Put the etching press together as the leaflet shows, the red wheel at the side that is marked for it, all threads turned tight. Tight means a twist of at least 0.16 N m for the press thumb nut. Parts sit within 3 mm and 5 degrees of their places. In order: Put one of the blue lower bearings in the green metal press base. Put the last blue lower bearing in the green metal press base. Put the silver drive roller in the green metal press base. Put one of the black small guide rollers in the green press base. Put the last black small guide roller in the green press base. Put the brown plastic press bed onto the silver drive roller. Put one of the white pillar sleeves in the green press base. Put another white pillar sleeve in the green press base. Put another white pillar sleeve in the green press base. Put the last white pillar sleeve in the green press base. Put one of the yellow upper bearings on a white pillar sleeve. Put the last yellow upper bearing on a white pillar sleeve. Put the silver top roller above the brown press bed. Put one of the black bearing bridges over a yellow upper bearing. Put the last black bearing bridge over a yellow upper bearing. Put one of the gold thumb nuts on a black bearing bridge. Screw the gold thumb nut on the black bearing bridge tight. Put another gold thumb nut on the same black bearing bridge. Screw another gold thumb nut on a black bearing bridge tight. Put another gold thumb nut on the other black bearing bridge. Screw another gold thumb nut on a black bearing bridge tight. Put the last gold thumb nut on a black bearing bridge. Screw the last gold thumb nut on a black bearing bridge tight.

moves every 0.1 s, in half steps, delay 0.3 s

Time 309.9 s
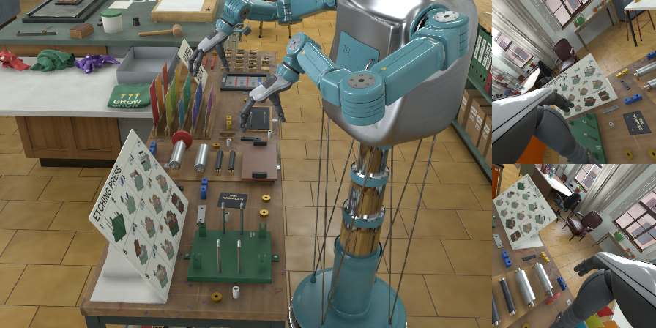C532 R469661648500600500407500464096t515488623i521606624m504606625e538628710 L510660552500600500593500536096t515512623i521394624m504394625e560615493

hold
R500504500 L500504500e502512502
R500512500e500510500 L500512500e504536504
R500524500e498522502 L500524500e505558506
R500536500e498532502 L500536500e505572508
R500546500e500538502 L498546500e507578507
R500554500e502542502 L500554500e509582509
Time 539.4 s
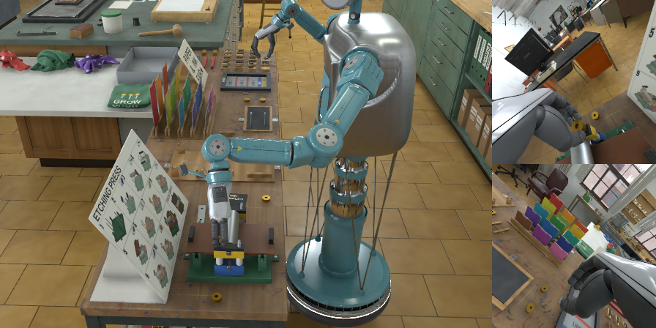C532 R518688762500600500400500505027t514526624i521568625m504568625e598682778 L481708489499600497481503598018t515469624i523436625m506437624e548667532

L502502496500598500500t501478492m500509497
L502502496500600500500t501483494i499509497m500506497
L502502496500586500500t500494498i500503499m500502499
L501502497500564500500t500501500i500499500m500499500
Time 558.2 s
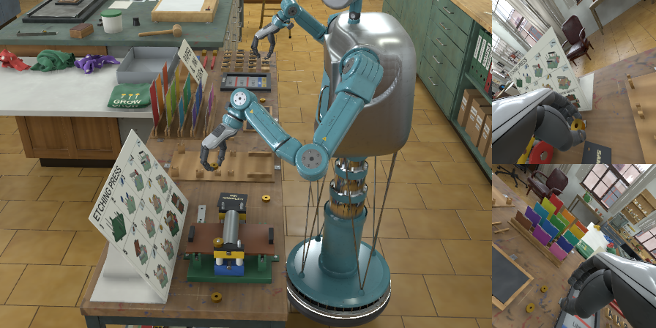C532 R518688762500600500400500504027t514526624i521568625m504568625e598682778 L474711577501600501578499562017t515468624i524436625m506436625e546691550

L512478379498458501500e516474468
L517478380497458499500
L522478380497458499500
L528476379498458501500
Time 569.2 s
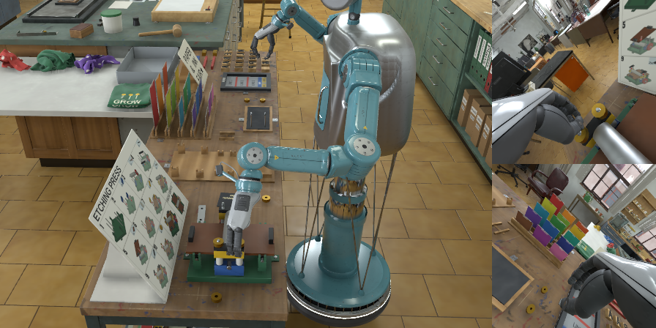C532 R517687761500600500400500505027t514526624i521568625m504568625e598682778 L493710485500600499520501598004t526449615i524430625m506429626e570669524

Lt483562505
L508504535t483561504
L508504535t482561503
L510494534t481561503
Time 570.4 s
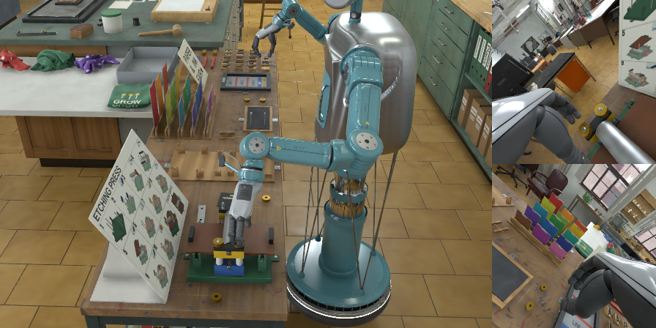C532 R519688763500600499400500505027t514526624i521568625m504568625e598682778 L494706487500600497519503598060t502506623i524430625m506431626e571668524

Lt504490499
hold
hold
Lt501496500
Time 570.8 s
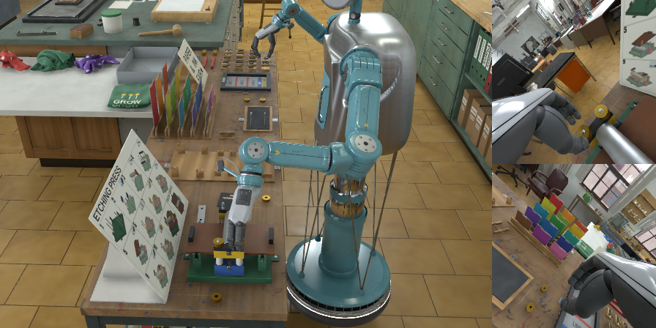C532 R518688762500600500400500505027t514526624i521568625m504568625e598682778 L494707486499600498519502598031t514478625i524431625m506432626e571668524

hold
Lt502496499
Lt502496499
L501502506502502499500t502498499i500498500m500498500
L502502515504502500500
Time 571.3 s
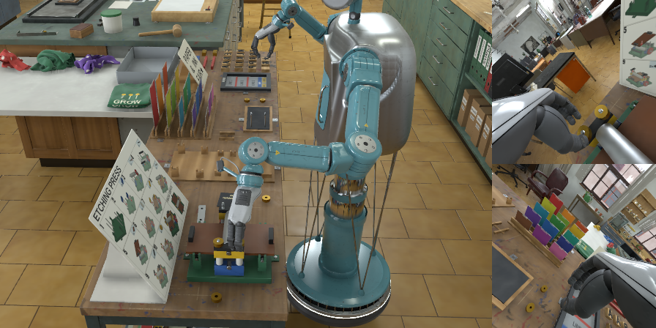C532 R518688762500600500400500505027t514526624i521568625m504568625e598682778 L494707485500600498519502598030t514476625i524431625m506432626e571668524

L500508516504502500500t501501500
L500518509t500502500
L501518502
L500510500t499502501
hold
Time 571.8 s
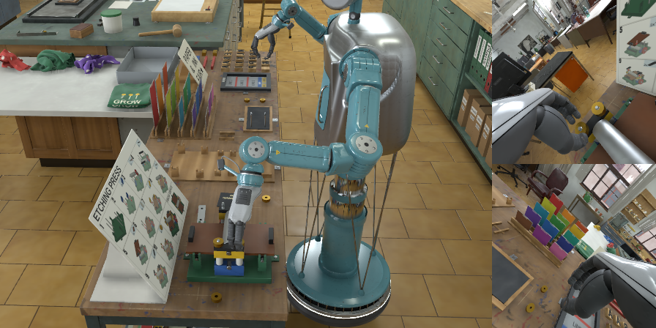C532 R518688762500600500400500505027t514526624i521568625m504568625e598682778 L494708488500600500521500598029t516474624i524430625m506430626e571669524

Lt499501500
hold
hold
hold
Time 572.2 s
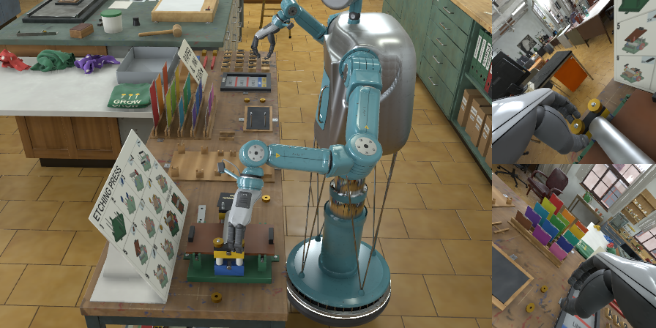C532 R518688762500600500400500505027t514526624i521568625m504568625e598682778 L494710488500600500521500598032t515477624i524430625m506430626e571670524

hold
Li500501500m500501500
Lt500494500i500506500m500506500
Lt500489500i500511500
Li500506500m500506500
Lt500496500i500501499m500501499
Lt501496498i499504498m500504498
Lt501488496i498509498m500508497
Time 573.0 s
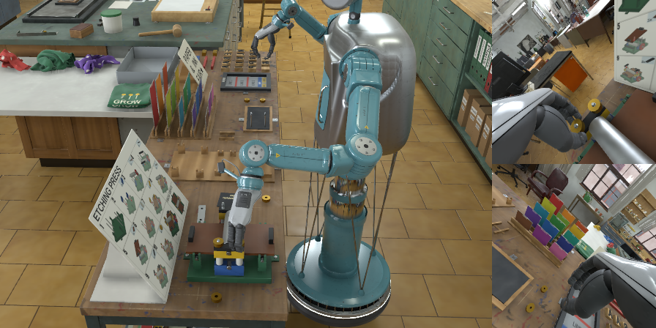C532 R518688762500600500400500505027t514526624i521568625m504568625e598682778 L494710488500600500521500598021t515471624i524435626m506435626e571670524

Lt502480493i498513497m499511496
Lt502480493m499511496
L500498500500512500500t503479493i498513496
L502498499500530500500
L502498499500546500500m500511496
L500498500500554500500t501479493m500510496
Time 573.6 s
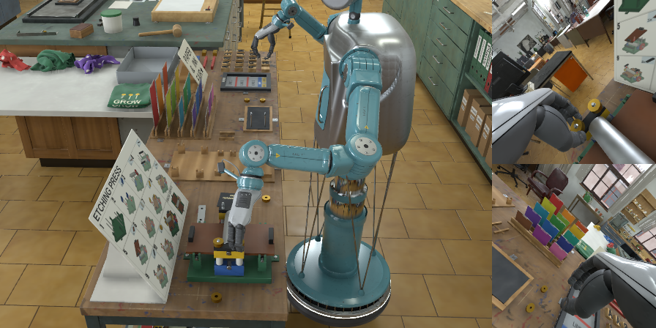C532 R518688762500600500400500505027t514526624i521568625m504568625e598682778 L494710488500600500521500598018t515469624i524437626m506437625e571670524

L500498500500558500500
L500498500500560500500
L498498501500560500500t495480493m501508497
L498498501500558500500
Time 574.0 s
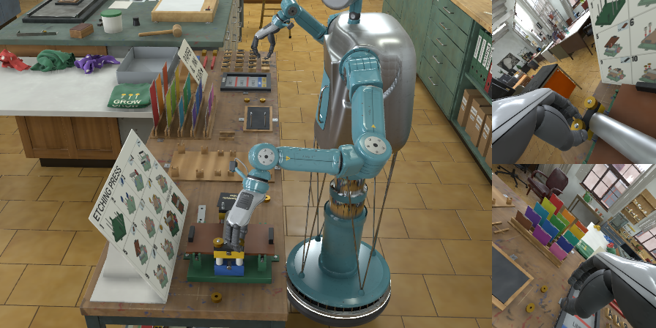C532 R518687762500600500400500504027t514526624i521568625m504568625e598682778 L494710488500600500548500587016t519469624i524437626m505438625e578669523

L500500500500558500500t492480492
L502500499500560500500
L503500498500560500500t490481493i498510497m500509496
L502500496500560500500
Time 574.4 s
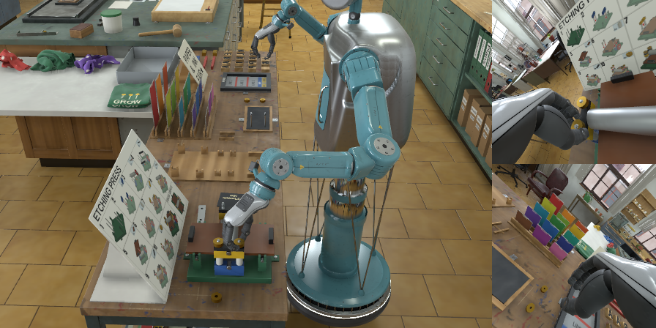C532 R518688762500600500400500505027t514526624i521568625m504568625e598682778 L494710488500600500581500559016t522469624i524438626m506438625e582670523

L502498496500546500500t487482493
Lt489483494i499508497
Lt494492498i500503499m500505498
Lt501501500i500498501m499501500
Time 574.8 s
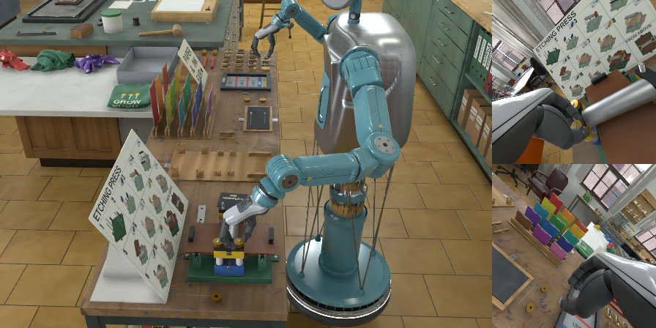C532 R518688762500600500400500505027t514526624i521568625m504568625e598682778 L494710488500600500598500520014t524467624i524439625m505438625e581668523

Li500497501m499500500
Lt499502500i500497500m500499500
Lt498502500i500498499m500498499
Lt498503500i500497499m500497499
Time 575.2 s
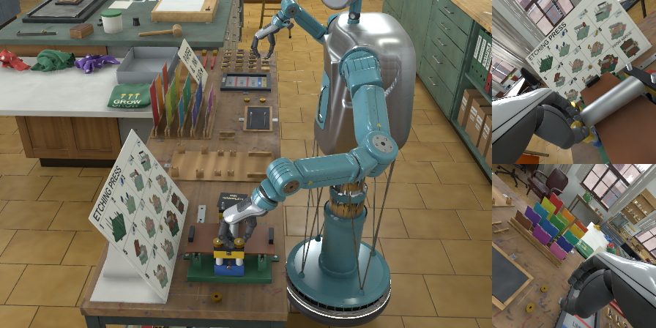C532 R518688762500600500400500505027t514526624i521568625m504568625e598682778 L494710488499600501599501511014t524467624i524440625m505436626e580668523

Lt494507501i500492500m500495500
Lt491508500i499492500m501496500
Lt492505500i500495500m501497500
Lt496501500i500499500
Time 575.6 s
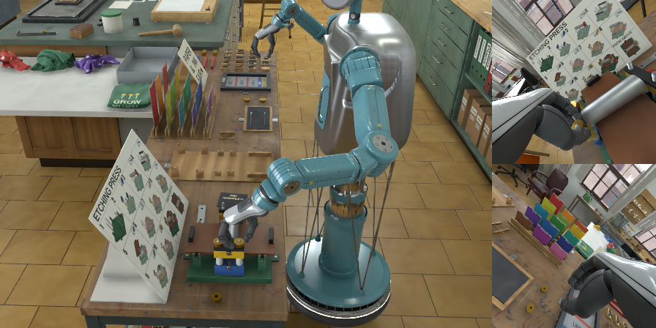C532 R518688762500600500400500504027t514526624i521568625m504568625e598682778 L494710488500600500599500511021t525471624i524435625m505434625e580667522

Li500501500
hold
Lt499500500i500501500
hold
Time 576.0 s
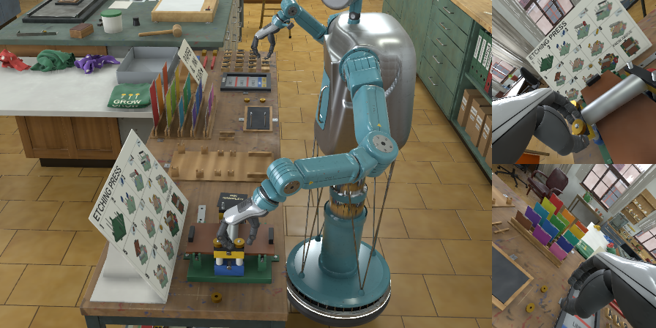C532 R518688762500600500400500505027t514526624i521568625m504568625e598682778 L494710488500600500599500511033t516477624i524429625m506430625e580667522

hold
L500490500
L500474500
L494454506500502500500
L488436516
L472440539500504500500
L451462567500506500500e483462491
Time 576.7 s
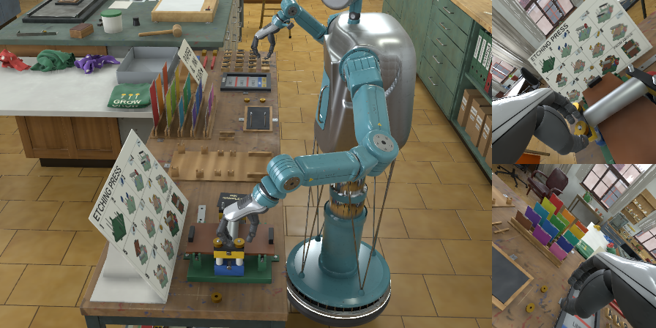C532 R518688762500600500400500505027t514526624i521568625m504568625e598682778 L494706488500600500599500511032t515477624i524429625m506430625e580667522

L441486579500506500500e482458492
L447502573500504500500e480456493
L454508565501504502500e479462496
L456510560501504502500e471490502
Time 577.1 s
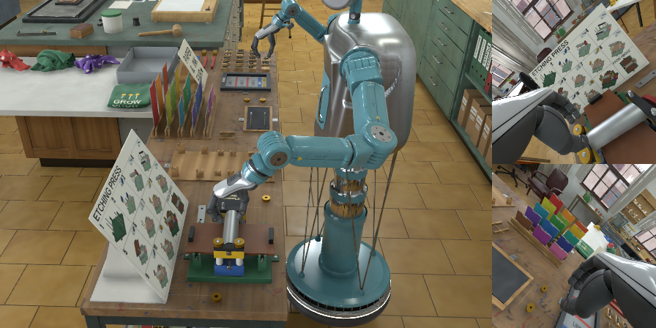C532 R518688762500600500400500505027t514526624i521568625m504568625e598682778 L486696498500600500600500508032t515477624i524429625m506430625e578660520

L456510560501504502500e462528510
L456510557501506502500e460544515
L465508547
L477502532500502500500
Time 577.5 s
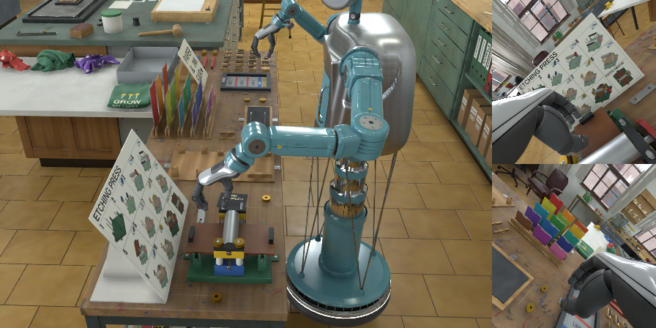C532 R518687762500600500400500505027t514526624i521568625m504568625e597682778 L477697512500600500600500505032t515477624i524429625m506430625e573653520

L490502515
hold
L500500500
hold
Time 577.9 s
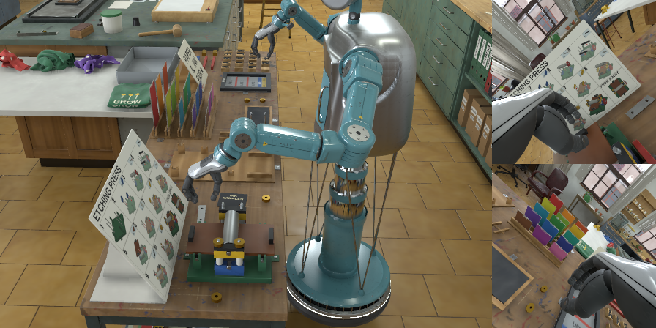C532 R518688762500600500400500505027t514526624i521568625m504568625e598682778 L470699521500600500600500502032t515477624i524429625m506430625e566661522

B500502500
B497508500
B493518500
B489529500
B486538500
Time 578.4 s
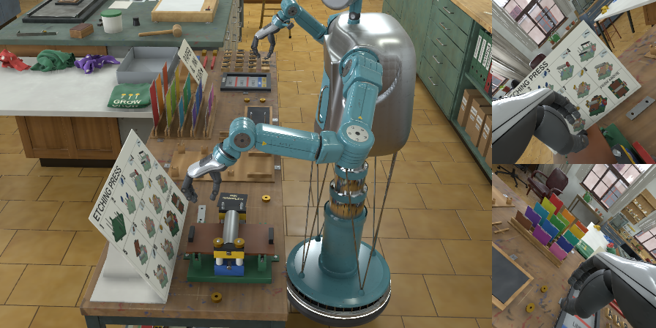C532 R518688762500600500400500505027t514526624i521568625m504568625e598682778 L470699521500600500600500502032t515477624i524429625m506430625e565661522

B483546501
B480552501
B478557500
B477560500
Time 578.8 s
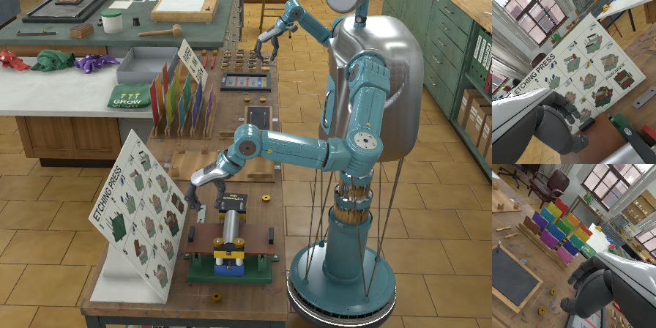C532 R522688750500600500400500504027t514526624i521568625m504568625e601682766 L474699509500600500600500502032t515477624i524429625m506430625e569661511

B477561501
B478559501
B479556500
B481552500
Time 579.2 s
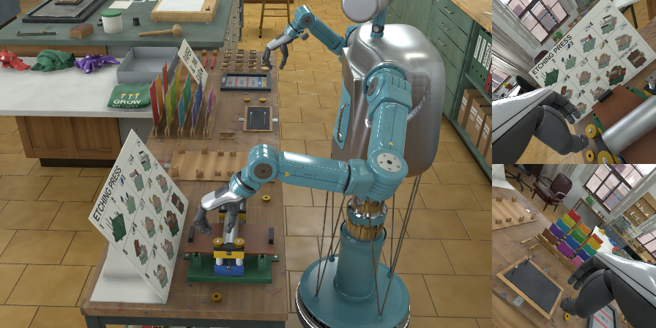C532 R530688725500600500400500504027t514526624i521568625m504568625e610682741 L482699483500600500600500503032t515477624i524429625m506430625e578661485

B483546501
B486537501
B489528500
B493518500
